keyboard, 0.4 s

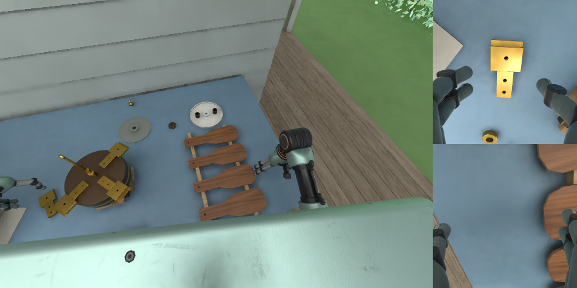R 238 670 266, 0 100 0, -99 0 -10, 126, tips 0 -75 146, 12 74 147, -12 74 147. L -713 655 154, 0 100 0, 77 0 64, 76, tips 0 47 145, 12 -46 146, -12 -47 147. Base. Camera 750, 0 87 50, 100 0 0

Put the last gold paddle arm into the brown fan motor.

L> d1 f19
